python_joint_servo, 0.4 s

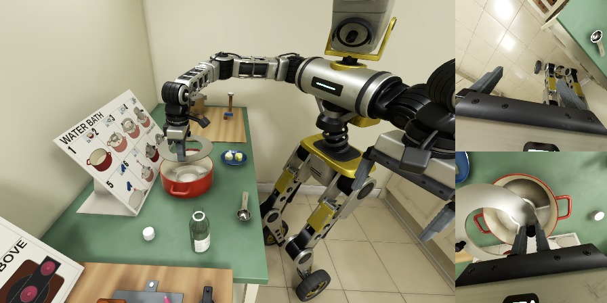R joints 93 20 -98 64 -85 85 -110, 557 -118 134, 0 0 -100, 43 90 0, 17. L joints 147 86 -124 125 106 -107 40, 300 355 261, 0 0 -100, 0 -100 0, 110. Torso joints 404. Base. Camera 673 460 530, -37 -75 -55, -91 42 3
right.servo_j([1.616, 0.345, -1.710, 1.125, -1.481, 1.476, -1.921])
right.gripper.move(0.017)
left.servo_j([2.560, 1.508, -2.158, 2.189, 1.854, -1.863, 0.706])
left.gripper.move(0.110)
torso.move(0.404)
base.move(0.000, 0.000, 0.000)

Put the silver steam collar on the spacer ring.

right.servo_j([1.606, 0.144, -1.696, 0.901, -1.475, 1.498, -1.943])
right.gripper.move(0.000)
left.servo_j([2.560, 1.509, -2.157, 2.190, 1.855, -1.863, 0.706])
